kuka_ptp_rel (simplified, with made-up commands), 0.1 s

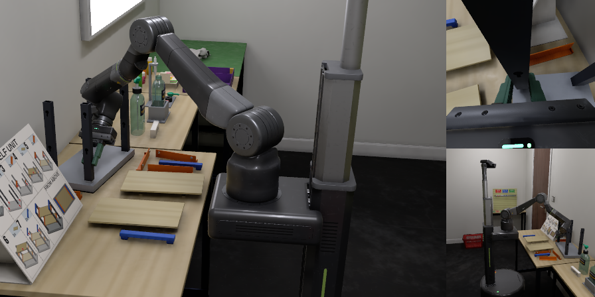R joints 34 69 53 41 82 -128, 594 -241 879, 12 70 -70, 98 -18 0, 26. Torso joints 525. Base. Camera 36 1530 1669, 7 -92 -37, -100 -8 3

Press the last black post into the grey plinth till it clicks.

PTP_REL {A1 -0.30, A2 0.25, A3 0.17, A4 -0.39, A5 -0.93, A6 -0.03}
GRIP(0.4)
